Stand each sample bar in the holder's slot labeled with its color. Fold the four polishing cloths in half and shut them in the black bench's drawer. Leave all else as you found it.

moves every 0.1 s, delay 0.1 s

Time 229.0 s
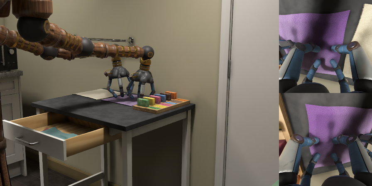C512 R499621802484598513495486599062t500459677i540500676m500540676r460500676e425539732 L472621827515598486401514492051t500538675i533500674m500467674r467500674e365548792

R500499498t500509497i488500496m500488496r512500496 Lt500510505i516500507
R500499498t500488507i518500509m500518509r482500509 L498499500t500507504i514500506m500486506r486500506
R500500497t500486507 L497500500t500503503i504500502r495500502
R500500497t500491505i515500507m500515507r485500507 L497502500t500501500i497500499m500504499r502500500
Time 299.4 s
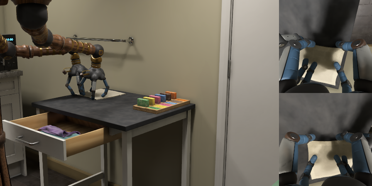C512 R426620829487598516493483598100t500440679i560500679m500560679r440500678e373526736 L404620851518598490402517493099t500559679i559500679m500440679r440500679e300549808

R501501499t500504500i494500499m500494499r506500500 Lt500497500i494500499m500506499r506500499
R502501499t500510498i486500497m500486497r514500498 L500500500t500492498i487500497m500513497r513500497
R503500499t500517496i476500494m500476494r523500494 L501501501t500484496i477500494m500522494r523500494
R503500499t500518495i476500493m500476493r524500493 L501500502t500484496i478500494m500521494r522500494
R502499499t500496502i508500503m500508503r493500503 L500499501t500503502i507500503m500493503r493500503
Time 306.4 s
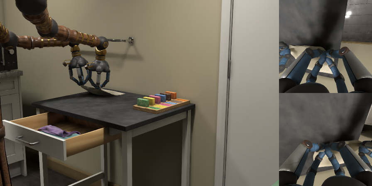C512 R433608830487598517494483598004t500486675i509498672m499510672r486504675e380513737 L404608859518598489402518492006t500516676i509501672m499490672r487497675e303533809

Lt500491495m501508495
Rt500508496i492501496m501492496r514496492
hold
Lr513503492
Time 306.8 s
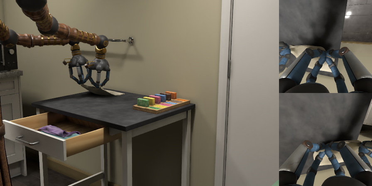C512 R433607830487598517494483598004t500486676i509499672m499510672r486504675e381511737 L404606859518598489402517492006t500516676i509501673m499490672r487497675e304531809

R500498498t500509495i491501495m501491495r515496491
R500496498 L500496498
R500492498e509495500 L500492498e505493500
R500487498e509489500 L500487499e505486500
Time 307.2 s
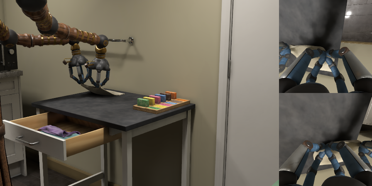C512 R433606830487598517493483598004t500486676i509498673m499510672r486504676e380511737 L404606859518598489402517492006t500516676i509501673m499490672r487497675e303530809

R500481498e509483500 L500481499e505481500
R500476498e508480501 L500476498e505479501
R500472498e507479501 L500472498e504477501
R500476498e508480500 L500475498e505478500
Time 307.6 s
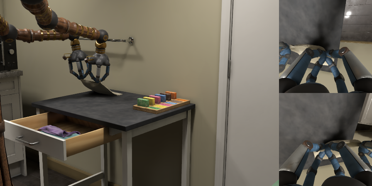C512 R433597830487598517493482598004t500486676i508498673m499510672r486504676e380504737 L404597859518598489402518492006t500516676i509501673m499490672r487497675e303523809

R500478498e509480500 L500477498e505478500
R500478498e509480501 L500479498e505478500
R500477498e509480501 L500478499e505478500
R500478498e509480500 L500478499e505478500
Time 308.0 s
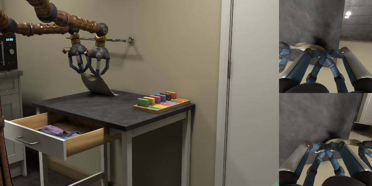C512 R433587830487598516493483598004t500486676i508498673m499510672r486504676e380494737 L404587859518598489402517492006t500516676i509501673m499490672r487497675e303514809

R500478498e509480500 L500478498e505478500
R500477498e509480501 L499477498e505478500
R500477498e509480501 L499477498e505478500
R500478498e509480501 L500477498e505478500
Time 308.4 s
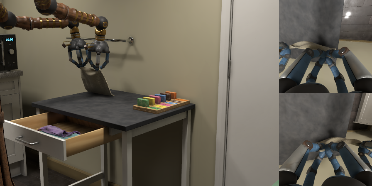C512 R433578830487598517493483598004t500486676i508498673m499510672r486504676e380485737 L404578859518598489402517492006t500516676i509501673m499490672r487497675e303504809

R500479498e509481501 L500478498e506478500
R500478498e509481501 L500478498e506478500
R500477498e509480501 L500478498e506478500
R500480498e510481500 L500480498e506479500
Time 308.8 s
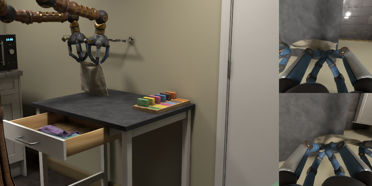C512 R433569830487598517493483598003t500486676i508498673m499509672r486504676e380475737 L404568859518598489402517492006t500516676i509501673m499490672r487497675e303495809

R500486498e512485500 L500485498e507481499
R500493497e510491500 L500492498
Re509499501
hold
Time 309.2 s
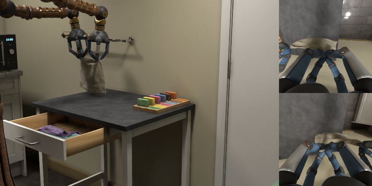C512 R433564830487598517493483598004t500486676i508498673m499509672r486504676e381468737 L404564859518598489402517492006t500516676i509501673m499490672r487497675e304488809

L500498499
hold
hold
hold
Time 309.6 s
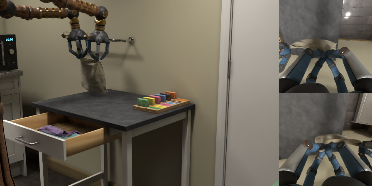C512 R433564830487598517493483598004t500486676i508498673m499509672r486504676e380469737 L404564859518598489402517492006t500516676i509501673m499490672r487497675e303488809

R500498498
hold
hold
hold
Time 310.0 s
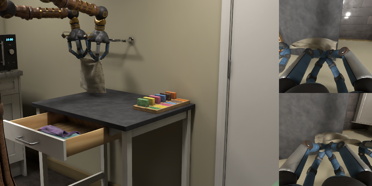C512 R433564830487598517493483598004t500486676i508498673m499509672r486504676e380469737 L404564859518598489402517492006t500516676i509501673m499490672r487497675e303488809

hold
hold
hold
hold
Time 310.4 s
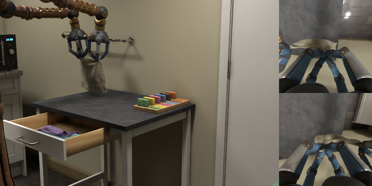C512 R433564830487598517493483598004t500486676i508498673m499509673r486504676e380469737 L404564859518598489402517492006t500516676i509501673m499490672r487497675e303488809

hold
hold
B492497500
B478493500
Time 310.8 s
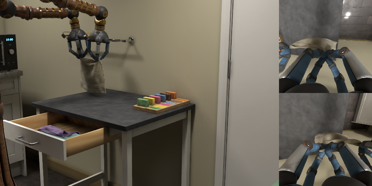C512 R433564830487598516493483598004t500486676i508498673m499510673r486504676e380469737 L404564859518598489402517492006t500516676i509501673m499490672r487497675e303488809

B467489500
B465489500
B472492500
hold
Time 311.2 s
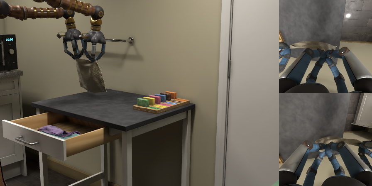C512 R427563816487598517493482598004t500486676i508498673m499510673r486504676e374468725 L398563845518598490402518492006t500516676i509501673m499490672r487497675e297488797

hold
hold
hold
hold
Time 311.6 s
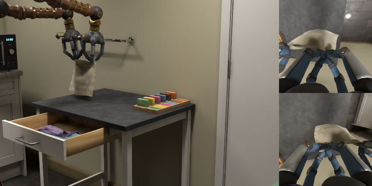C512 R428565817487598516493483598004t500486676i508498673m499510673r486504676e376469722 L398565846518598489402517492006t500516676i509501673m499490672r487497675e299488794

hold
hold
hold
hold
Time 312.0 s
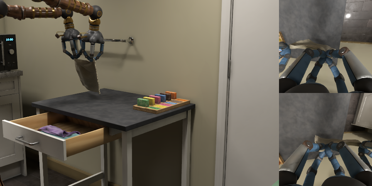C512 R426563815487598517493482598004t500486676i508498673m499510673r486504676e373468722 L397563844519598490402518492006t500516676i509501673m499490672r487497675e296488795

hold
R501501500 L502501500
hold
hold
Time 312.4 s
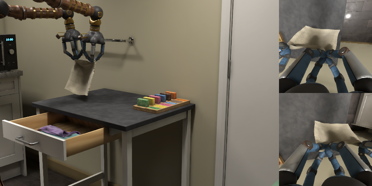C512 R427564816487598516493483598004t500486676i508498673m499510673r486504676e375469722 L398564845518598489402517492006t500516676i509501673m499490672r487497675e297488794

R498496496
hold
hold
L501499499
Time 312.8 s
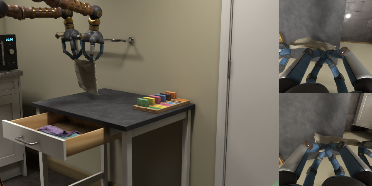C512 R426563816487598517493482598004t500486676i508498673m499510673r486504676e373469722 L397564844518598489402518492006t500516676i509501673m499490672r487497675e297488794

hold
hold
hold
hold
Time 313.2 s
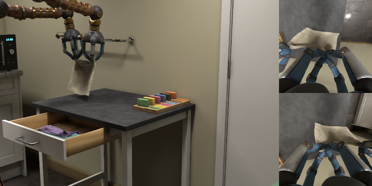C512 R427564816487598516493483598004t500486676i508498673m499510673r486504676e374469722 L398564845518598489402517492006t500516676i509501673m499490672r487497675e297488794

hold
hold
hold
hold
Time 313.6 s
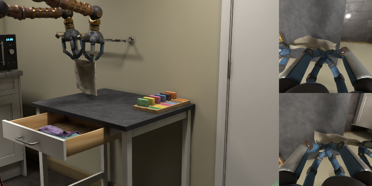C512 R426564816487598517493483598004t500486676i508498673m499510673r486504676e374469722 L398564845518598489402517492006t500516676i509501673m499490672r487497675e297488794

hold
hold
hold
hold
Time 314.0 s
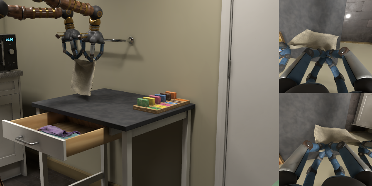C512 R427564816487598516493483598004t500486676i508498673m499510673r486504676e374469722 L398564845518598489402517492006t500516676i509501673m499490672r487497675e297488794

hold
hold
hold
hold
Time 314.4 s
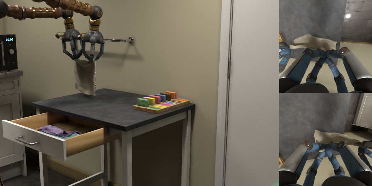C512 R427564816487598517493483598004t500486676i508498673m499510673r486504676e374469722 L398564845518598489402517492006t500516676i509501673m499490672r487497675e297488794

hold
hold
hold
hold
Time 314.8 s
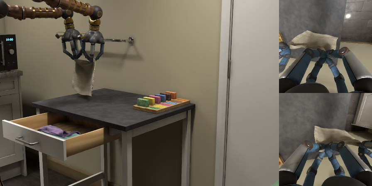C512 R427564816487598517493483598004t500486676i508498673m499510673r486504676e374469722 L398564845518598489402517492006t500516676i509501673m499490672r487497675e297488794

hold
hold
hold
hold
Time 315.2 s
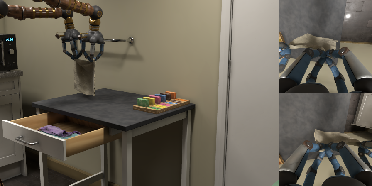C512 R427564816487598517493483598004t500486676i508498673m499510673r486504676e374469722 L398564845518598489402517492006t500516676i509501673m499490672r487497675e297488794

hold
hold
hold
hold
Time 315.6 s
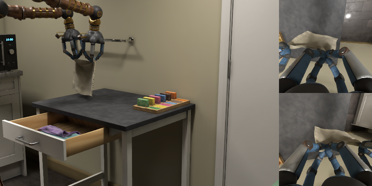C512 R427564816487598517493483598004t500486676i508498673m499510673r486504676e374469722 L398564845518598489402517492006t500516676i509501673m499490672r487497675e297488794

hold
hold
hold
hold
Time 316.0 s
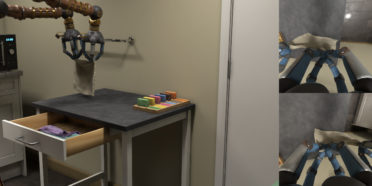C512 R427564816487598517493483598004t500486676i508498673m499510673r486504676e374469722 L398564845518598489402517492006t500516676i509501673m499490672r487497675e297488794

hold
hold
hold
hold
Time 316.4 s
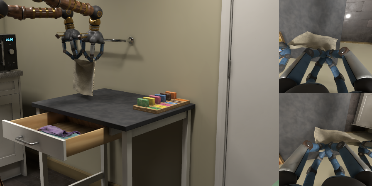C512 R427564816487598517493483598004t500486676i508498673m499510673r486504676e374469722 L398564845518598489402517492006t500516676i509501673m499490672r487497675e297488794

hold
hold
R500499494 L499499494
R499499490 L498499490
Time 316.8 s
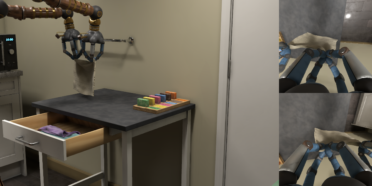C512 R427564816487598517493483598004t500486676i508498673m499510673r486504676e374469722 L398564844518598489402517492006t500516676i509501673m499490672r487497675e297488794

R498498486 L498498486
R497498483 L497498484
R498499480 L496499480
R498499477 L497499477
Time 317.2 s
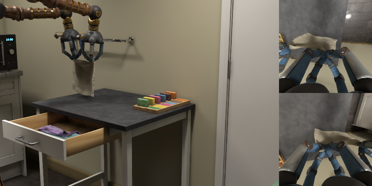C512 R426563810487598517493482598004t500486676i508498673m499510673r486504676e368469721 L396564839518598490402518492006t500516676i509501673m499490672r487497675e294490793

R497499473 L497498474
R496499471499500501500e485500497 L496498470499500501500e491506496
R496499467e485499496 L494499467e490507495
R497498465t500512493i487502491m501487492r519496488e483502494 L494498465t500489494i489499494m501511494r515503491e489509493
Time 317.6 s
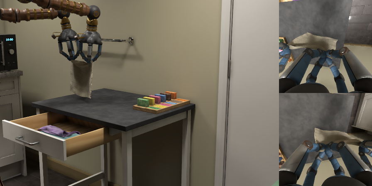C512 R424563799486598517494482598003t500486676i508498673m499509673r486504676e358470719 L395563827518598489402517492006t500516676i509501673m499490672r487497675e288494791

R496499463t500515491i483502489m501483489r523496485e482504493 L495498463t500490495i490499495m501510495r514503492e489510492
R496499463499500500500t500517489i480502485m501479486r527496481e483503493 L495499462t500491495i491499495m501509495r513503492e490511492
R496499462t500520486i476502481m501476482r531496477 L494499462t500489494i489499493m501512494r516503491e491511492
R496499462498500501500t500523484i473502478m501472478r534496473 L494499461498501501500m501511494r515503491e492511492
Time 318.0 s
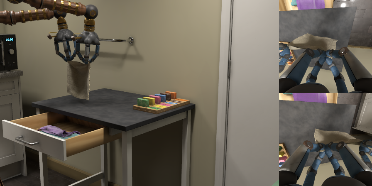C512 R423563783486598517494482598002t500487676i508498673m499509673r487504676e348471715 L392563812518598489402517492006t500516676i509501673m499490673r487497675e281499787

R497499462t500524483i472502477m501471477r536496472 L496499462i488499493m501512493r516503491e494510492
R498500463 L496500463t500485491i484499489m500516489r521503486e494509492
R499500463t500522484i474502479m501473479r533496474 L498500462t500486491i485499490m500515490r520503487
R499500462i473502478r534496473 L498499462t500490494i490499494m501510494r514503491
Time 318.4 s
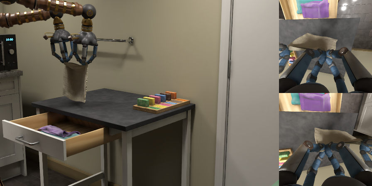C512 R421563767486598516494483598002t500487676i507498672m499509672r487504676e340472712 L390563796517598488402516492005t500515677i509501673m499491673r487497675e277504783

R500500462i474502479r533496474 L499499462499500501500
R501500463t500517489i480502486m501480486r527496481e494504495 L500501461
R502501463t500520486i477502482m501476482r531496477e496504496 L502501462
R502502462499500501500t500523484i473502478m501472478r534496473e496505496 L502501462
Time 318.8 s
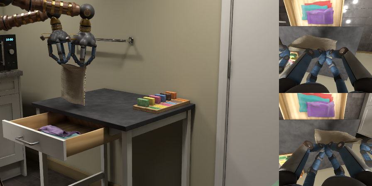C512 R421563751486598516494483598002t500487676i508498673m499509673r487504676e335474708 L390564779517598487402516492005t500516677i509501673m499490673r487497675e276509779

R502502461t500518488i479502484m501478484r528496479e497507496 L502501462
R502501462t500514492i485502490m501484490r522496486e497508495 L501501462
R501500463t500509495i492502495m501491495r515496491e498507495 L501501462
R501501463e499506496 L502500462499500501500
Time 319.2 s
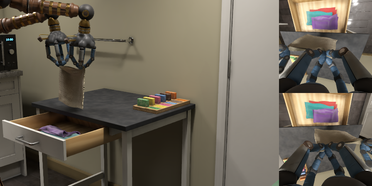C512 R422564735485598515494484598003t500487676i508498673m499509673r487504676e332477705 L391564763516598487402515492005t500516677i509501673m499490673r487497675e277513775

R501502463498500500500i491502494r516496490 L502501461
R502502463 L502502462
R501503463499500501500t500511493i488502493m500488493r518496489 L500503463
R499506464t500510494i490502494m501490494r516496490 L499505463
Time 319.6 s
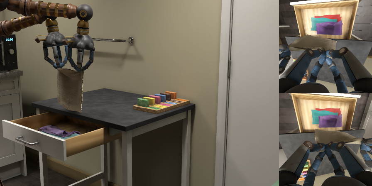C512 R423565719485598514494485599003t500487676i508498673m499509673r486504676e330481703 L391565747516598487401515492005t500516677i509501673m499491673r487497675e280518771

R497509465e499509495 L497508465e502508492
R495511466e497509494 L495510466
R493513468e496510492 L493513467499500500500
R492515469e495511490 L492515468
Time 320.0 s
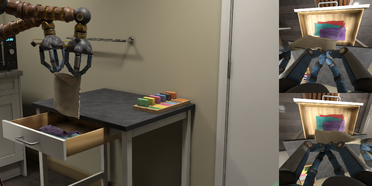C512 R421569705485598514494485599003t500487676i508498673m499509673r486504676e329485700 L390569732516598487401515492005t500516677i509501673m499491673r487497675e280522767

R491517470e495510490 L491517470t500488493i488499492m501512493r517503490
R490519472e494510490 L490518471t500490494i490499494m501510494r515503491
R491518474e495509491 L490518474
R492516477 L491516476
